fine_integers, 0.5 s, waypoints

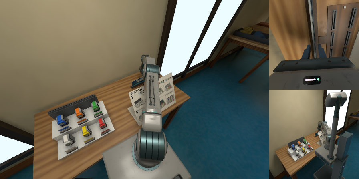R 669 -362 77, 0 0 -100, -100 -8 0, 26. Base. Camera -7 113 788, 59 -32 -74, -47 -88 0
66932,-36214,7731,23120,-21265,-31,2595,0,0,0

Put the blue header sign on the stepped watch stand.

66934,-36202,7065,23121,-21265,-18,2595,1,0,-2
